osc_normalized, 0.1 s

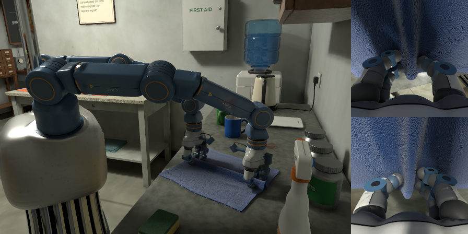R 575 -481 25, 2 1 -100, 93 37 2, 22, tips 0 -23 116, 15 23 117, -15 22 117. L 482 -252 25, 2 0 -100, -92 -38 -2, 25, tips 0 25 116, 15 -23 118, -15 -23 117. Camera 32 -1058 470, 40 87 -29, 90 -43 -3

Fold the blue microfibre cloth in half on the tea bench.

[0.000, 0.000, 0.000, 0.000, 0.000, 0.000, 1.00, 0.000, 0.036, -0.028, 0.000, -0.035, -0.020, 0.000, -0.038, -0.021, 0.000, -0.001, -0.007, 0.000, 0.000, 0.000, 1.00, 0.000, -0.057, -0.039, 0.000, 0.051, -0.033, 0.000, 0.050, -0.033]
